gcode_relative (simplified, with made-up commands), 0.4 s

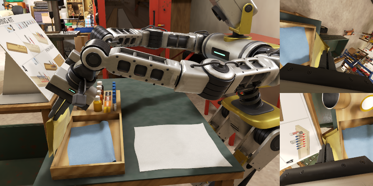R 697 -1 178, 61 -1 -79, -79 12 -60, 2. L 729 199 177, 56 -26 -78, 79 -12 60, 3. Base. Camera 649 778 453, -24 -90 -37, -96 26 -1

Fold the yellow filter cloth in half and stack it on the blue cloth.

T1 G91 G1 X-4.1 Y1.6 Z-3.8 A0.0 B0.0 C0.0 S0.0
T2 G91 G1 X-6.0 Y0.5 Z-2.9 A0.0 B0.0 C0.0 S4.6
